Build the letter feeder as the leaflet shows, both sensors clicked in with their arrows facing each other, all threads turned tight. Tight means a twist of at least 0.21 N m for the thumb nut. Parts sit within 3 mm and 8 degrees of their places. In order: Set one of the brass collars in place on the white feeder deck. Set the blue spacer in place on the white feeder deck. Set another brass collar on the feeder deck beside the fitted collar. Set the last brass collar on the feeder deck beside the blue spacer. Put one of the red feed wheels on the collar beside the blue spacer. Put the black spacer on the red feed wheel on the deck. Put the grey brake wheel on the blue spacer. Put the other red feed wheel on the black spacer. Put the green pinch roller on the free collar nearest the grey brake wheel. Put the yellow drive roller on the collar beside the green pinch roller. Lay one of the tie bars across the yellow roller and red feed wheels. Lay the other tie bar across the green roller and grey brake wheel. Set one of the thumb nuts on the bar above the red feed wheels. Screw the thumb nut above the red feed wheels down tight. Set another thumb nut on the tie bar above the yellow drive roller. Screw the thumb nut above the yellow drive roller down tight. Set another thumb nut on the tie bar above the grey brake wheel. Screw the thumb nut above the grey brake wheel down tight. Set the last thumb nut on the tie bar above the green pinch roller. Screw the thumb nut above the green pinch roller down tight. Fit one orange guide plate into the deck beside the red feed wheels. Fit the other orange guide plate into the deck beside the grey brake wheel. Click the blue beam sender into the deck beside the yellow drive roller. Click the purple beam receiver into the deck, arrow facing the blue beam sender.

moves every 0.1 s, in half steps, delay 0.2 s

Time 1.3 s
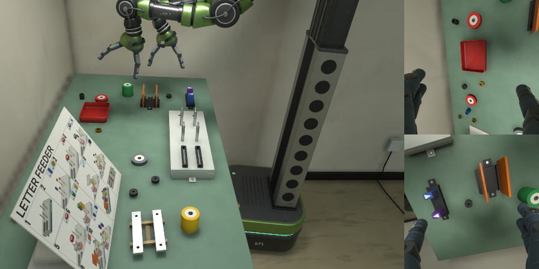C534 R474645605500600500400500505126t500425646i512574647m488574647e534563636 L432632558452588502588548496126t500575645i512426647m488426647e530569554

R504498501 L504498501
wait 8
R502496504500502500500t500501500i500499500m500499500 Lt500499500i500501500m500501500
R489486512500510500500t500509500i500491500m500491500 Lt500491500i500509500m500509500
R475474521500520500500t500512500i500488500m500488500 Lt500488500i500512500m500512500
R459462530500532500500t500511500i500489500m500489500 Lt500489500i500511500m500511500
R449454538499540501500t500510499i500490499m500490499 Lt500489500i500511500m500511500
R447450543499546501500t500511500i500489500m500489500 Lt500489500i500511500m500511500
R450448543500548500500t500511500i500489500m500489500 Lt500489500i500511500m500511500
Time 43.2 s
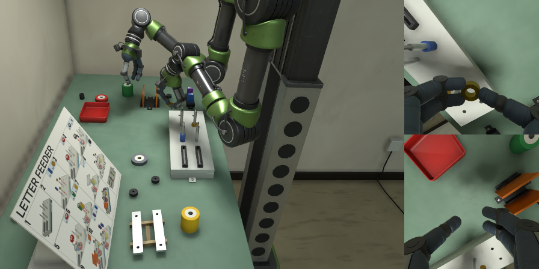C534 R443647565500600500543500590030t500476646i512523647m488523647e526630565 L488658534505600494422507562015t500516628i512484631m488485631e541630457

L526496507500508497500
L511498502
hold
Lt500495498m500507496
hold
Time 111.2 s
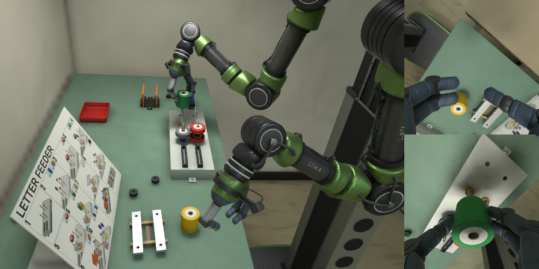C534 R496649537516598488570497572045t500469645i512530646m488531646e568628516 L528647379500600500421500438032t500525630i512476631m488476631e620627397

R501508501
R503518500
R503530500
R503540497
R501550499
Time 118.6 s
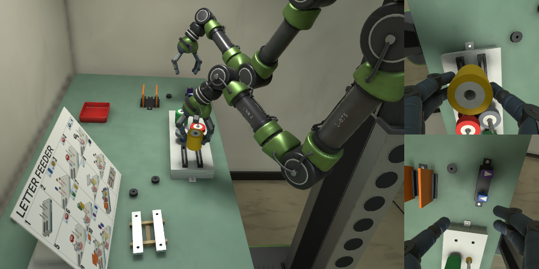C534 R497647597500600500594500534063t500460645i512539647m488539647e563621537 L509654480500600499401500516044t500531645i512469646m488470647e580626415

L503462630503546500500
L503464630501546501500
L503464630501546501500
L503464630501546501500
L503470627501544499500
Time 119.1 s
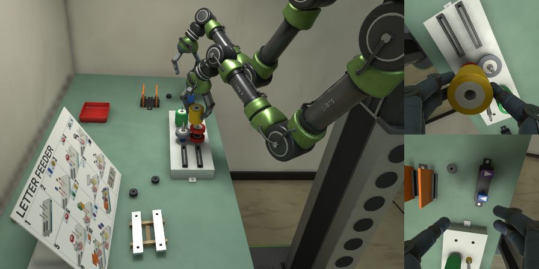C534 R497647597500600500594500534063t500460645i512539647m488539647e563621537 L510647509500600499413500549044t500531645i512469646m488470647e571618432

L504492612501538499500
L503518589503532500500
L504536555503520500500
L501542525
L500530506
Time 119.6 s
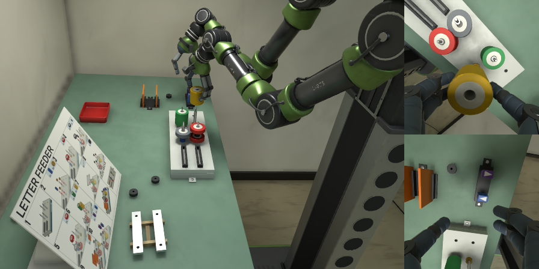C534 R497648597500600500594500534063t500460645i512539647m488539647e563621537 L510643535500600499432501573044t500531645i512469646m488470647e565606449

hold
L503504497501500501500
hold
hold
hold
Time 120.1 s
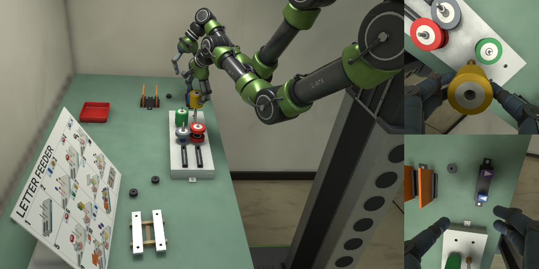C534 R497647597500600500594500534063t500460645i512539647m488539647e563621537 L510649538500600500435500576044t500531645i512469646m488470647e565605451

hold
L501496496
L503496494
hold
hold
hold
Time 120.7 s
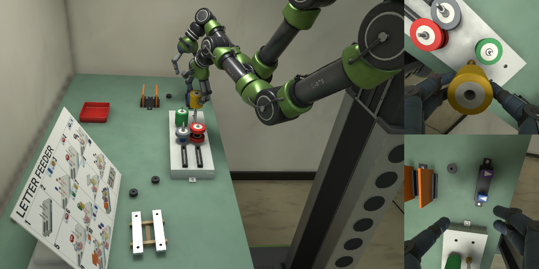C534 R497647597500600500594500534063t500460645i512539647m488539647e563621537 L510649538500600500435500576044t500531645i512469646m488470647e565605450

L501496499497500503500
L503496500493500505500
L503496500492500506500
L504498501490500505500
L506498500489500506500
L506498500490500505500
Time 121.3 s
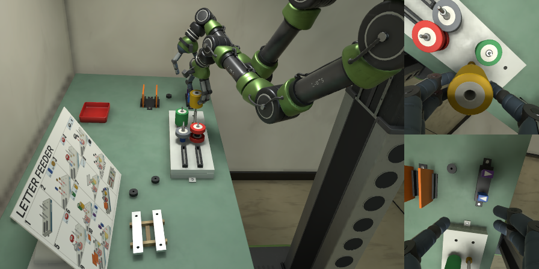C534 R497647597500600500594500534063t500460645i512539647m488539647e563621537 L510649538497600496435502576044t500531645i512469646m488470647e565604452

L503500500493500505500
L501506499
L501520499
L503532497
L503542497
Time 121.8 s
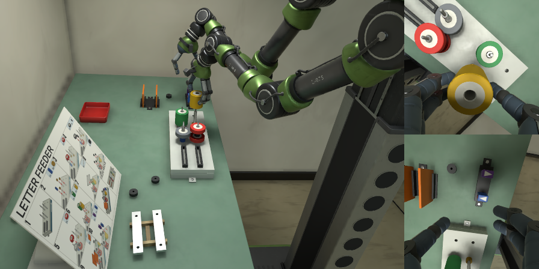C534 R497647597500600500594500534063t500460645i512539647m488539647e563621537 L510651538495599491435504576044t500531645i512469646m488470647e565602454

L503548497
L503562497
L503574497
L503570497
L503554497
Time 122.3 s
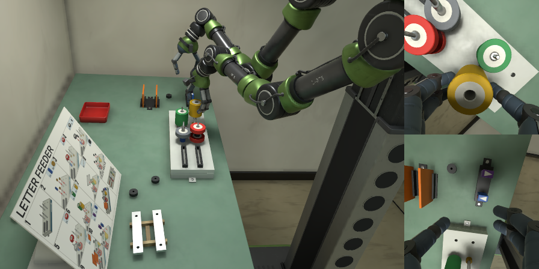C534 R497647597500600500594500534063t500460645i512539647m488539647e563621537 L510663538495599491435504576044t500531645i512469646m488470647e566603454

L503532497
hold
hold
hold
hold
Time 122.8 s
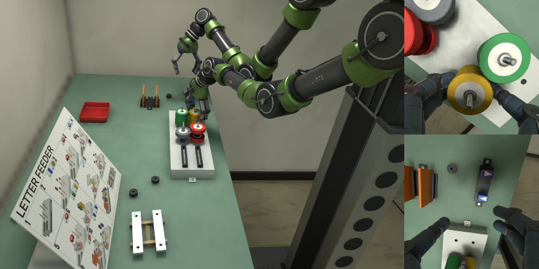C534 R497647597500600500594500534063t500460645i512539647m488539647e563621537 L510670538495599491435504576046t500532645i512469646m488470647e565602454

hold
Lt500494499i500506499m500506499
L503496497t500501500i500501500m500501500
Lt500502500i500498500m500498500
L501490499t500502500i500497500m500497500
L501466499503496500500t500503500i500496500m500496500
L502438491503488500500t500507500i500493500m500492500
L504416469504480498500
L507412439504474498500i500496500m500495500
L510440406504472498500
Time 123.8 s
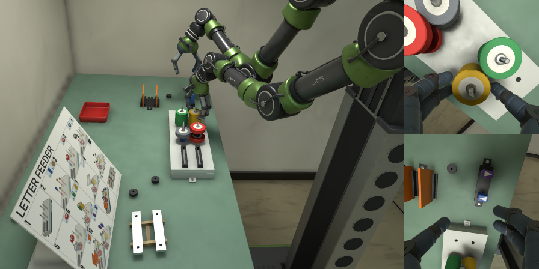C534 R497647597500600500594500534063t500460645i512539647m488539647e563621537 L510662537495600492431502572059t500538645i512462646m488462647e566604452

L513476382504472498500
L514506369504474498500
L514520363504474498500
L514526363503476497500
L512528365501476499500
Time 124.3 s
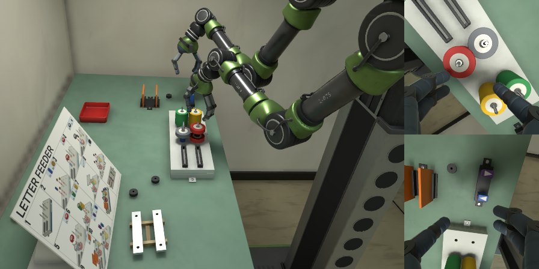C534 R497647597500600500594500534063t500460645i512539647m488539647e563621537 L512656513498600496418500557062t500540645i512461646m488461647e573618433

L510528365501476499500
L505528364503476500500
L500528364504476498500
L494528364504476498500
L487528366501474499500
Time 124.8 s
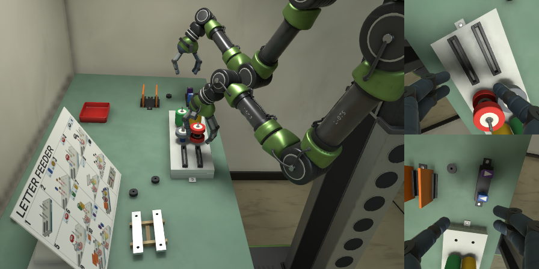C534 R497647597500600500594500534063t500460645i512539647m488539647e563621537 L513662487499600499410500543062t500540645i512461646m488461647e581626416

L481528369501474499500
L476528369500472500500
L470528370500470500500
L463528371499470501500
L459528373499470501500
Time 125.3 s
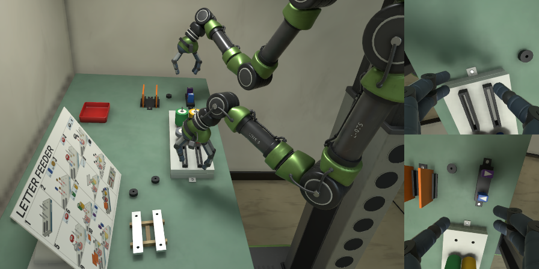C534 R497647597500600500594500534063t500460645i512539647m488539647e563621538 L509669456500600501402500522062t500540645i512461646m488461647e592630399

L455528375499470501500
L452528375497470500500
L449528378497470500500
L448526379499472501500
L448524382499472501500
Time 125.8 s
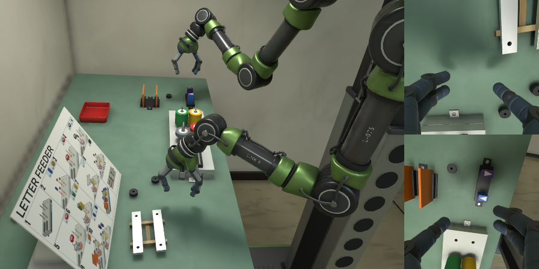C534 R497647597500600500594500534063t500460645i512539647m488539647e563621538 L500674432501600501400501502062t500540645i512461646m488461647e595630396

L451524388499474501500
L461520410499478501500
L475514436499484501500
L487506464
hold
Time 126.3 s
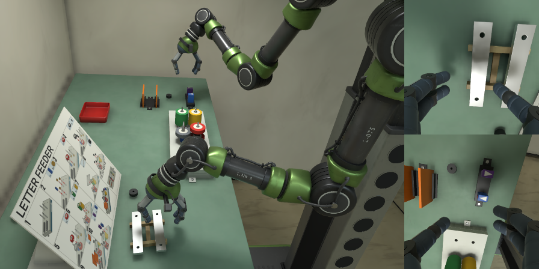C534 R497647597500600500594500534063t500460645i512539647m488539647e563621538 L489680408500600501402501482062t500540645i512461646m488461647e591630396

L500500494
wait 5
L503500500
hold
hold
hold
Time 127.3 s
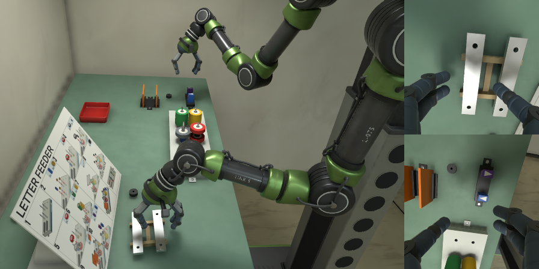C534 R497647597500600500594500534063t500460645i512539647m488539647e563621538 L488680406500600500402500480062t500540645i512461646m488461647e590630396

L501502499t500495500i500505500m500505500
L501506499
L501510499t500495500i500505500m500505500
L501510499t500495500i500505500m500505500
L501510499t500495500i500505500m500505500
L503510497t500495500i500505500m500505500
L503512497t500495500i500505500m500505500
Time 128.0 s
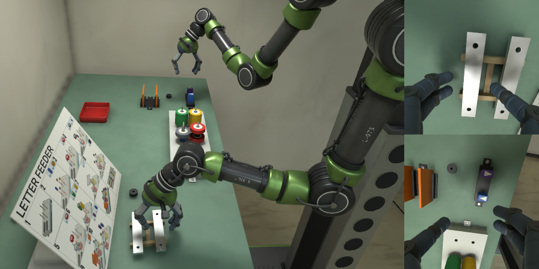C534 R497647597500600500594500534063t500460645i512539647m488539647e563621538 L488682406500600500402500480052t500535645i512466646m488466647e590630396

L504512498t500495500i500505500m500505500
L503510500t500495500i500505500m500505500
L501510499t500495500i500505500m500505500
Lt500496500i500505500m500505500
L501504499t500496500i500505500m500505500
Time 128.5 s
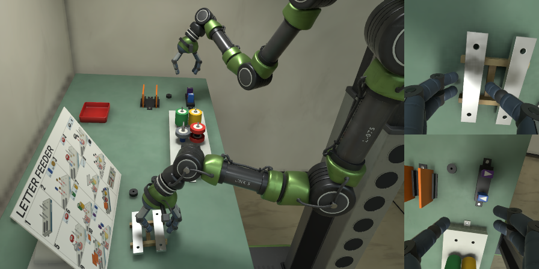C534 R497647597500600500594500534063t500460645i512539647m488539647e563621538 L488685406500600500402500480036t500527645i512474647m488474647e591630396

L501504499t500496500i500505500m500505500
Lt500496500i500505500m500505500
Lt500496500i500505500m500505500
L501498499t500501500i500501500m500506500
Lt500495498i500504498m500504498
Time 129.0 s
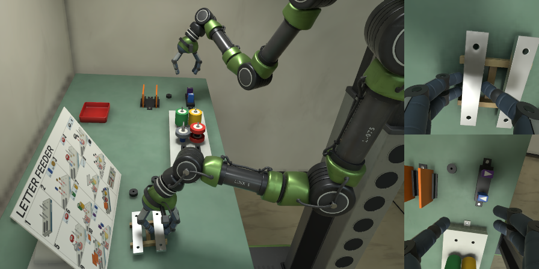C534 R497647597500600500594500534063t500460645i512539647m488539647e563621538 L488686406500600500402500480024t500521645i512480647m488480647e591630396

L501496501t500489496i500508497m500508497
L505480515t500483493i500512496m500511495
L510460534t500484494
L516450566500502500500
L523448594i500512496m500512496
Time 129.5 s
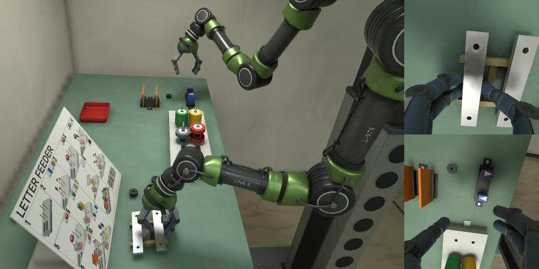C534 R497647597500600500594500534063t500460645i512539647m488539647e563621538 L488685407500600500402500480021t500520645i512482646m488482647e591630396

L525450612500504500500
L525452618
L524452619
L525452618501502499500
L527454619501504499500
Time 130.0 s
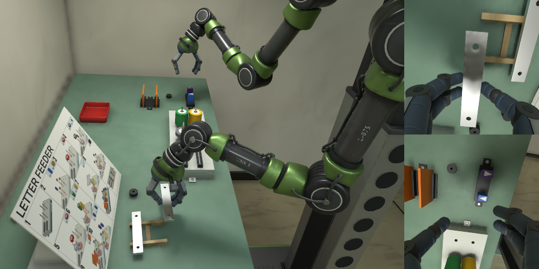C534 R497647597500600500594500534063t500460645i512539647m488539647e563621538 L493674429500600499402500482021t500519644i512481646m488482646e588630399

L527454619
L527456622
L527456622503502500500
L527458622501504501500
L527460619
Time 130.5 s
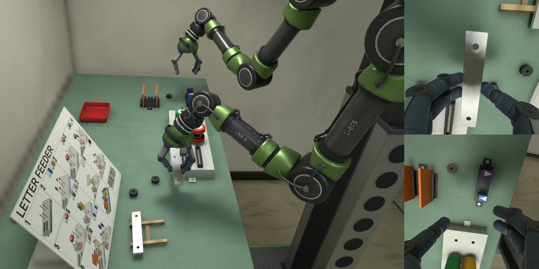C534 R497647597500600500594500534063t500460645i512539647m488539647e563621537 L497665452500600499401500484021t500519644i512481646m488482646e583628405

L527462622501504499500
L527462622
L527464622501504499500
L527464622
L527466622500504500500
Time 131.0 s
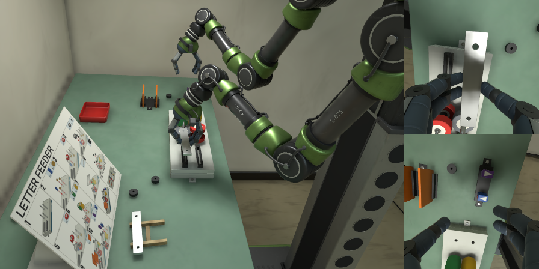C534 R497647597500600500594500534063t500460645i512539647m488539647e563621537 L503656482500600500401500486021t500519644i512481646m488482646e574623423

L528466623
L528466623
L528470620501502501500
L525494609501504501500
L521520592
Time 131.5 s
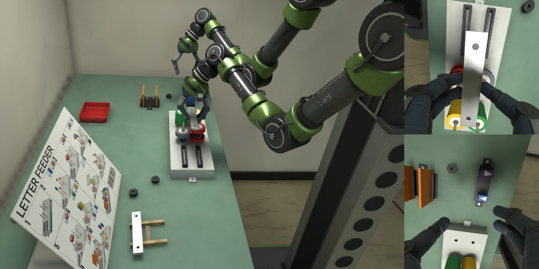C534 R497647597500600500594500534063t500460645i512539647m488539647e563621537 L508650506500600499401500488021t500519644i512481646m488482646e570616437

L514536559
L508540527
L503528506
hold
L503502497
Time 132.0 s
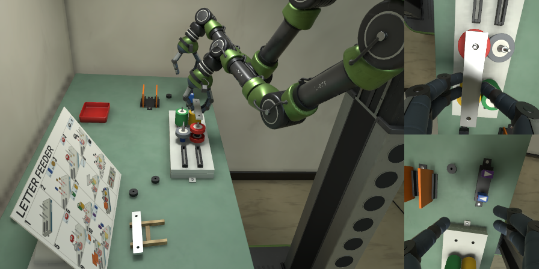C534 R497647597500600500594500534063t500460645i512539647m488539647e563621537 L511654524500600499400500490021t500519644i512481646m488482646e569607449

hold
Lt500487495i500513495m500513495
hold
L501498499500500497500
L501498499498500496500
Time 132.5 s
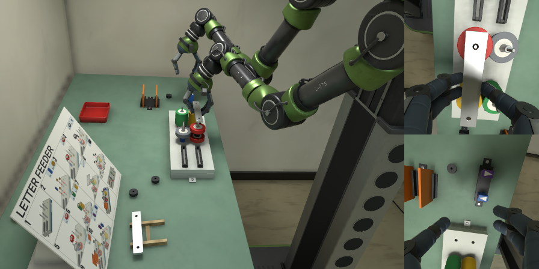C534 R497647597500600500594500534063t500460645i512539647m488539647e563621537 L512656524500600500400500490021t500519644i512482646m488482646e569608449

L500498500497502494500
L500496500497502494500
L501498501497502494500
L503502500
L503506497
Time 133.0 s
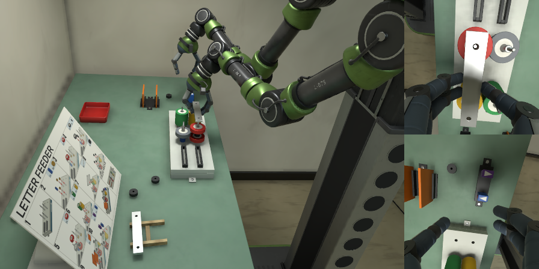C534 R497647597500600500594500534063t500460645i512539647m488539647e563621537 L511655524503600498400503491021t500520644i512482646m488482646e567606451

L503510497
L503514497
L501516499
L501512499
L501506499
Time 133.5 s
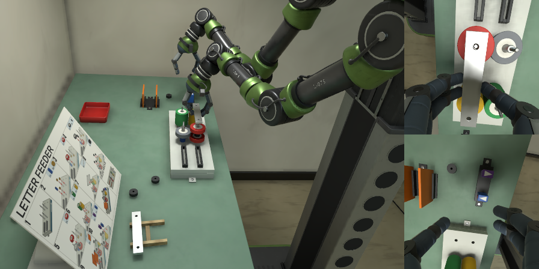C534 R497647597500600500594500534063t500460645i512539647m488539647e563621537 L511658524504600497400504491021t500520644i512482646m488482646e567606451

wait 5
L503498497
hold
hold
L503502497
L503510497
L503514497
